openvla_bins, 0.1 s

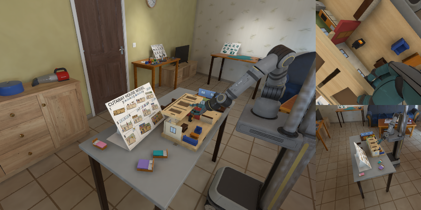R 210 14 1001, -82 -26 51, 3 87 49, 10, tips 12 28 104, 21 51 104, 4 50 105. Base. Camera 637, 2 -89 -46

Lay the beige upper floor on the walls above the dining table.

128 132 130 128 128 128 0 128 128 128 128 128 128 128 127 127 128 128 128
